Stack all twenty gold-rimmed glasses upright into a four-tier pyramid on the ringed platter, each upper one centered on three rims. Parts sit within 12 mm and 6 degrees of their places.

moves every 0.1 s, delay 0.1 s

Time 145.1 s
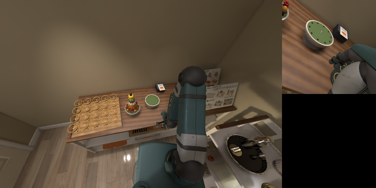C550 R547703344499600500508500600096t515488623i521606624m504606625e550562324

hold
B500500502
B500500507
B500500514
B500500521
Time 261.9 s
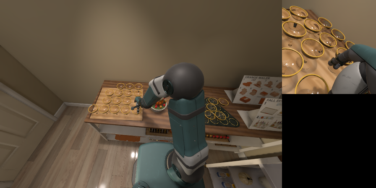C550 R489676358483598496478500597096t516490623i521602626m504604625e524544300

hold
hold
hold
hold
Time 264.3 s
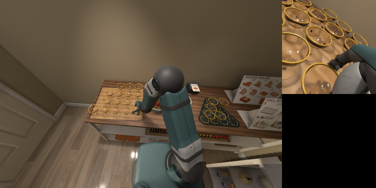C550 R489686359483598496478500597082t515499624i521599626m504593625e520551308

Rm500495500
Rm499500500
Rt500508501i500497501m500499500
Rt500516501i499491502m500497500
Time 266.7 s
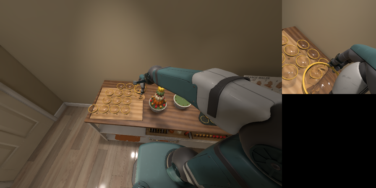C550 R500609359482598498487500599075t515504625i521595627m504592625e546530254

R542467501500510500500
R550484501500512499500
R555500502500514499500
R558509502500515500500
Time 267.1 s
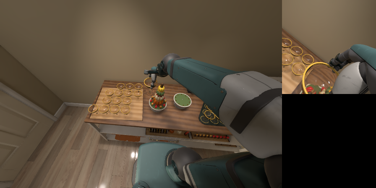C550 R520601360482598501505500600075t515504625i521595627m504592625e547531245

R558512502500515500500
R559515501500515499500
R560515502500516499500
R560515501500516499500
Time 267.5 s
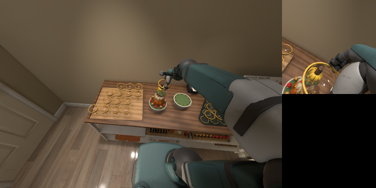C550 R543606360483598505527500596075t515504625i521595627m504592625e544531244

R560514501500515499500
R560514500500515499500
R560515500500515499500
R560515500500514499500
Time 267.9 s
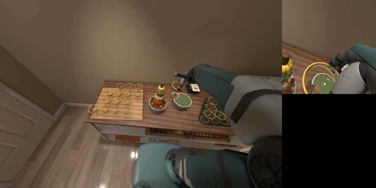C550 R567611361484598508548500588075t515504625i521595627m504592625e543530250

R560514500500514499500
R560515500500514500500t499515500m501490500
R559515500500513499500
R559515499500512499500
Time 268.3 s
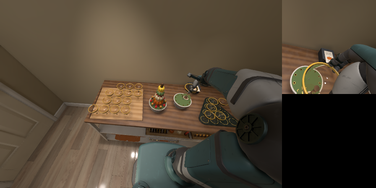C550 R591617362486598511564501576075t515504625i521595627m504592625e546530260

R559514499500512499500
R559514499500511499500
R559515499500510499500
R558515499500510499500
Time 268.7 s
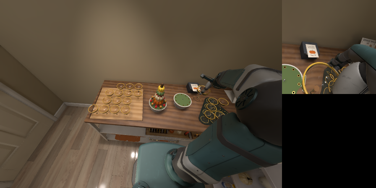C550 R615623363488598513576501565075t514504625i521595627m504592626e555531271

R558515499500510499500
R558514500500509499500
R558515500500508499500
R558515499500508499500
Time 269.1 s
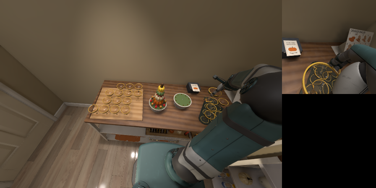C550 R639628364490599514584501555075t514504625i521595627m504592626e567536281

R558515499501508499500
R557515500501507499500
R557516500500506499500t501515500
R556519499500506499500
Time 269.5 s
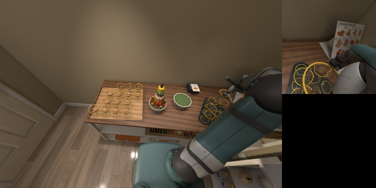C550 R663634364492599515589501545075t514504625i521595627m504592626e582545289

R553523499501506499500
R544534500501505499500
R534545500500503499500
R523553499500502499500
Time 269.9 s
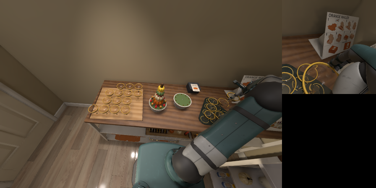C550 R681647364493598516592501539075t515504625i521595627m504592626e596558295

R513556499
R506558500
R502556500
R500545499
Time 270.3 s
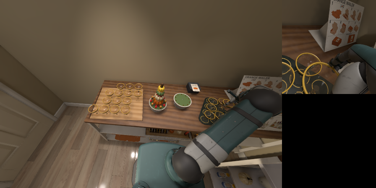C550 R685671365493599516592500538075t515504625i521595627m504592626e604570299

R500531499
R499516499
hold
hold
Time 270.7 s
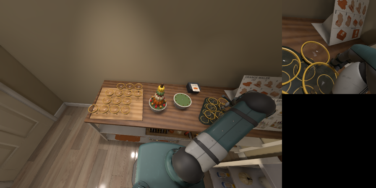C550 R685680364494599516592500538075t515504625i521595627m504592626e606575301

hold
hold
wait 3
R500506500
R500512500
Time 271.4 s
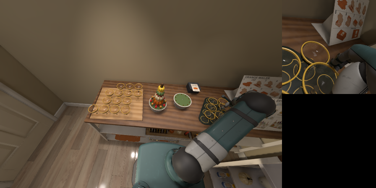C550 R685680364494599516592500538075t515504625i521595627m504592626e606575301

R500514500
R500512500
R499507500
hold
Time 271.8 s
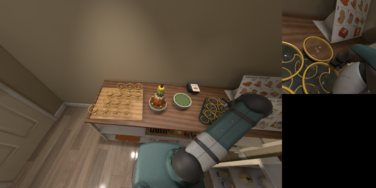C550 R685685364494599516592500538075t515504625i521595627m504592626e608578302

hold
Rt502515500i499495501
Rt501512500i499496501m500492500
Rt500504500i500499500m500497500
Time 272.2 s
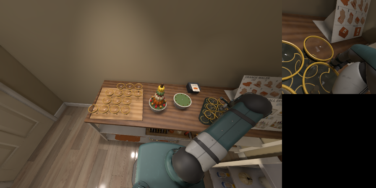C550 R685685364494598516592499538076t516504625i520596627m504592626e608578302

Rt499499500i500501500m500501500
Rt499497500i501502499m500503500
Rt499496500i500503499m500505500
hold
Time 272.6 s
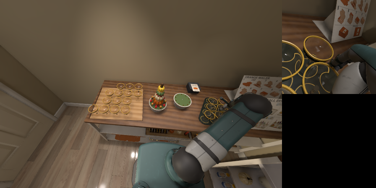C550 R685685364494598516592499538081t515500625i521596627m504595626e608578302

Ri500503499
Ri500504499
Ri500505499
hold
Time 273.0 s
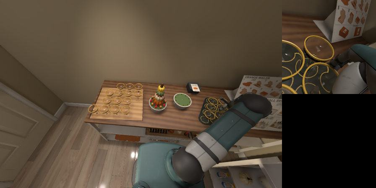C550 R685686364494599516592500538084t514498625i521598627m504597626e608578302

Rt501496500i500504499m500503500
Rt501495500i500501500
Ri500499500m500503500
Ri500499500
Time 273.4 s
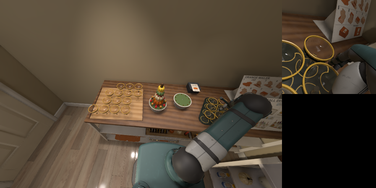C550 R685686364494599516592500538092t515493625i521600626m504600626e608578302

Rt500499500
R500498500i500501500
R499486500
R497471501
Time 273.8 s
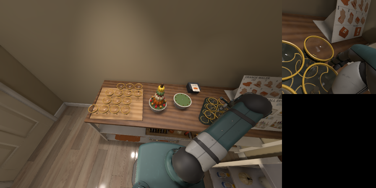C550 R685684364494598516592500538093t515493625i521601626m504601626e607577302

R491458504500498500500
R484452507499497500500
R474453510499495500500
R465458513498493500500
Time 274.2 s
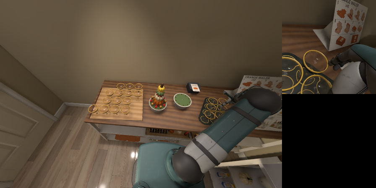C550 R678664367493599515591499542093t515493624i521601626m504601626e599564299

R458467516498491499500
R453475518498490499500
R449482520498489499500
R447486521498489499500
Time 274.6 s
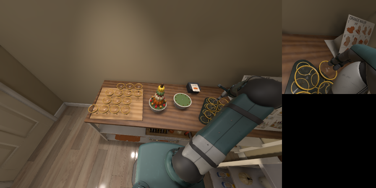C550 R659653374493599512583499555093t515493624i521601626m504601626e587552298

R446488521498488499500
R446489521498488499500
R447489522499488499500
R446489522499488499500
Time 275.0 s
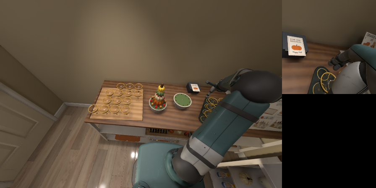C550 R636648382494599508572499569093t515493624i521601626m504601626e576546297

R446489521498487499500
R446489521498487499500
R446489521499487499500
R445488521499487499500
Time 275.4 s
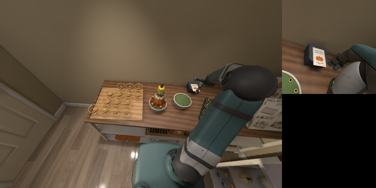C550 R613643390495600505557499582093t515493624i521601626m504601626e567543297

R445488521499487499500
R446489521499486498500
R446490521499486498500
R445489520499487499500
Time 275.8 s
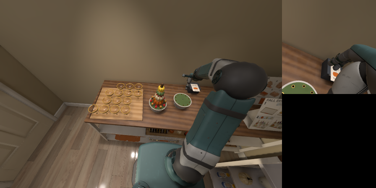C550 R591638398497600503539499592093t515493624i521601626m504601626e559541297

R445488520500487499500
R445488520500487498500
R445489520500486498500
R445489520499487498500
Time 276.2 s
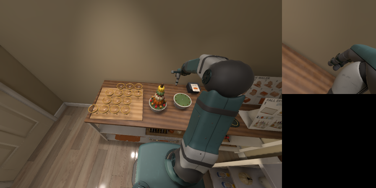C550 R568633406499600502519499598093t515493624i521601626m504601626e552541299

R445489520499487499500
R445489520500487499500
R445489519500488499500
R445489519500488498500
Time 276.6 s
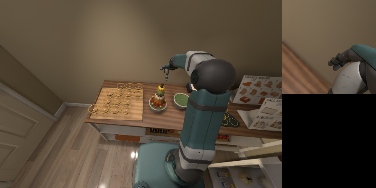C550 R542628415502600501498500600093t515493624i521601626m504601626e546543303

R445489519500488498500
R446489519501488498500
R445490519501488498500
R445492519500489499500
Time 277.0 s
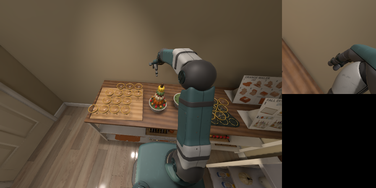C550 R523624422505600501482499598093t515493624i521601626m504601626e539547309

R446500519500490499500
R449512517501490498500
R456528515501491499500
R464540512501493499500
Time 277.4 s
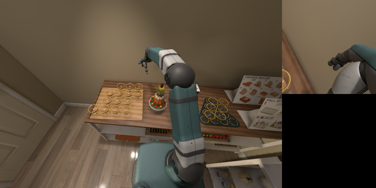C550 R502628430507600502468500595093t515493624i521601626m504601626e531557318

R473548509501495499500
R481552506501497500500
R487554504501498500500
R490555503500498500500
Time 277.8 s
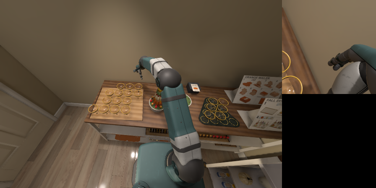C550 R493651433508600503462500593093t515493624i521601626m504601626e526568326

R493556502
R496554501
R498543500
R499530500
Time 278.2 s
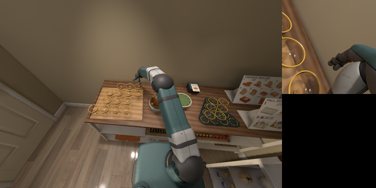C550 R491673433508600503461500592093t515493624i521601626m504601626e523579332

R500516499
hold
hold
hold
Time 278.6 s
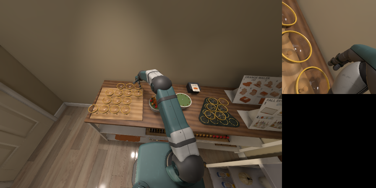C550 R490677433508600503461500592093t515493624i521601626m504601626e523581333

R500509501
R500518501
R500520500
R500517500
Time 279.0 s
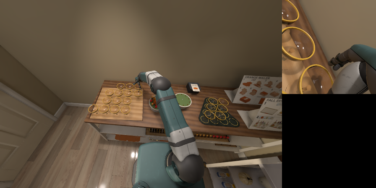C550 R490684433508600503461500592093t515493624i521601626m504601626e522585334

R500510500
hold
hold
hold
Rt500504500i500499500m501496500
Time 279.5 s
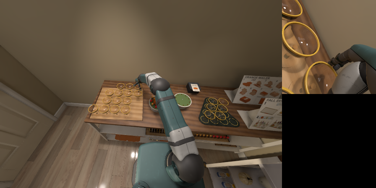C550 R490685434508600503461500592093t515493624i521601626m504601626e522586335

hold
Rt500504500i500498500
Rt500504499i500497499m500496499
Rt500504500m500496500
Rt500504500i500497500m500495500
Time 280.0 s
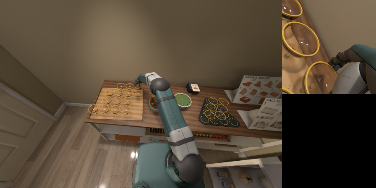C550 R490685434508600503461500592083t515499624i521597626m504596625e522586335

Rt500506500i500496500m500495500
Rt500501500i500495500m500495500
Rt500501500i501500500m499500500
Rt500509501i500497501m500498500
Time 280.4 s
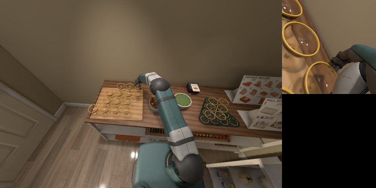C550 R490685434508600503461500592079t515499624i521595625m504592625e522586335

Rt500518501i500493501m500497500
Rt500521500i499489501m500494499
Ri499489501
Ri499488501m500492500
hold
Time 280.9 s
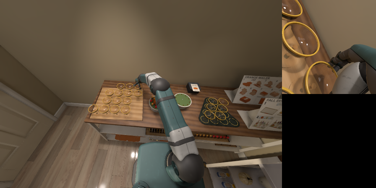C550 R490685434508600503461500592076t515503625i521594626m504592625e522586335

Rm501492500
hold
R501492500
R502479500
R507465500500501500500
R514455500500502500500
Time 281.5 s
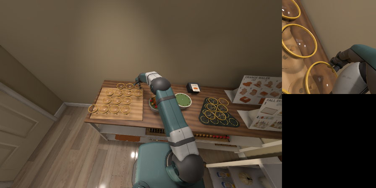C550 R491680434508600503461500592076t515503625i521594626m504592625e523581333

R523453501500503500500
R533457503500505500500
R542466503500506500500
R548475503500507500500
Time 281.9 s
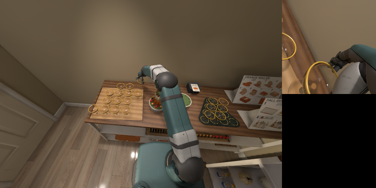C550 R502661435508600503467500594076t515503625i521594626m504592625e530570328

R552483503499508500500
R555490503499509500500
R556493501500509500500
R556494497500508500500
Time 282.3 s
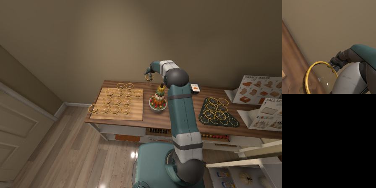C550 R525655436508600501479500598076t515503625i521594626m504592625e539566327

R556493494500508500500
R556494491500509500500
R555494488500509500500
R555494486500509500500
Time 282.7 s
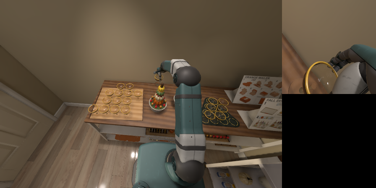C550 R548652433508600501492500600076t515503625i521594626m504592625e548561324

R554494485500509500500
R554494484500509500500
R554493482500509499500
R553494481500509499500
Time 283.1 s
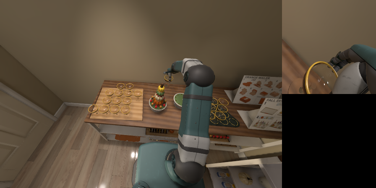C550 R571650427508600500506500600076t515503625i521594626m504592625e556557319

R553494480499509500500
R553494479499509500500
R553494479500509500500
R552494478500509500500
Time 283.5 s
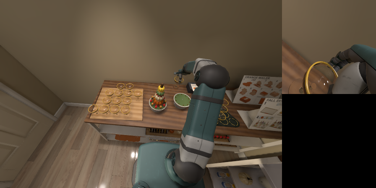C550 R593647418508600498519500598076t515503625i521594626m504592625e564554314

R552494477500509500500
R552494477500509500500
R552494476500509500500
R551494476500509500500
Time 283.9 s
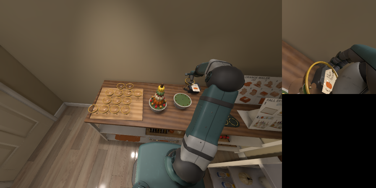C550 R615645409508600497533500594076t515503625i521594626m504592625e571553310

R551494475500509500500
R551494475500509500500
R551494474500509500500
R550494474500509500500
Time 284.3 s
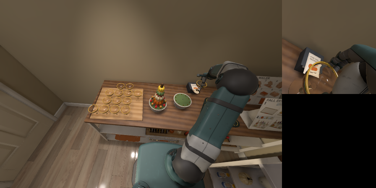C550 R636642399507600496546500589076t515503625i521594626m504592625e579554306

R550494474500509499500
R550494474500509499500
R551494474500509500500
R550494474500509500500
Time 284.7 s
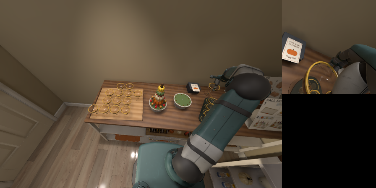C550 R658640388507600495558500582076t515503625i521594626m504592625e587556303

R550494473500508499500
R549494473500508499500
R549495473500508500500
R550494474500508500500
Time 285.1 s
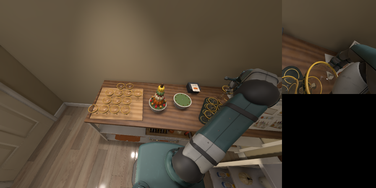C550 R679638377506600494568500574076t515503625i521594626m504592625e596562301

R550499474500508499500
R548508475500507499500
R540521478500506499500
R530537484500504500500
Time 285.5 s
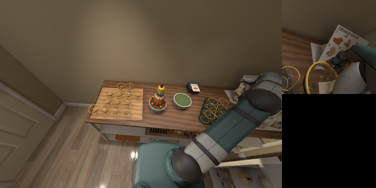C550 R699639367505600493575500566076t515503625i521594626m504592625e607574299

R519547489500503500500
R511553494
R504554497
R501553499
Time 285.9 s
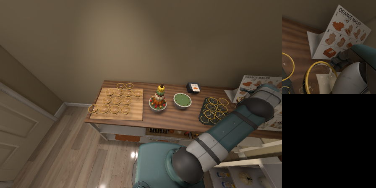C550 R707663363505600493578501563076t515503625i521594626m504592625e612586300

R500546500
R500535500
R500522500
hold
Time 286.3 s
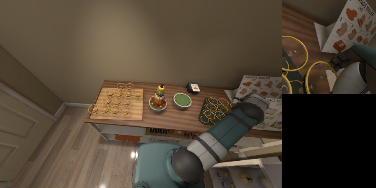C550 R707679363505600493578501563076t515503625i521594626m504592625e615594302

R499501500
hold
hold
R500505500
